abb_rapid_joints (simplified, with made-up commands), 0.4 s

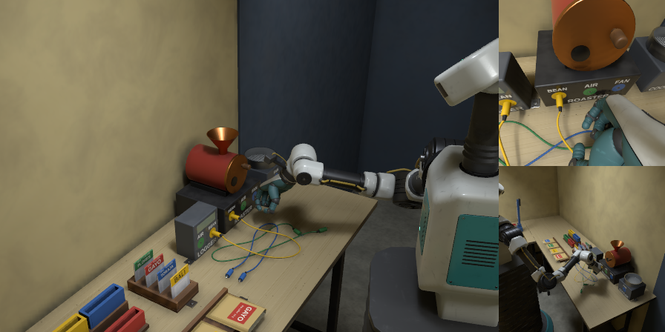R joints 4 48 104 41 -70 72, 478 -431 894, 18 49 -85, 64 -71 -28, 12, tips 18 28 106, 18 66 108, 6 43 74, -10 40 66, -21 39 59. Torso joints 364. Base. Camera 224 895 1782, 19 -86 -47, -98 -22 0
MoveAbsJ [3.6,48.2,104.0,41.0,-70.2,71.7], v10, fine, tool0;
g_MoveTo 12.0;
Set_thumb [17.6,27.7,105.9];
Set_index [17.5,66.2,107.9];
Set_middle [6.4,43.2,73.7];
Set_ring [-9.6,40.0,65.8];
Set_little [-21.0,39.4,59.4];
Set_torso [364.0];
Set_base [0.0,0.0,0.0];

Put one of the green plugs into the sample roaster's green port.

MoveAbsJ [-0.7,61.6,98.4,71.3,-61.3,39.3], v400, fine, tool0;
g_MoveTo 12.5;
Set_index [17.4,66.7,107.7];
Set_middle [6.4,43.7,73.1];
Set_ring [-9.7,39.9,65.8];
Set_little [-20.8,39.4,59.5];
Set_base [0.1,0.0,0.0];
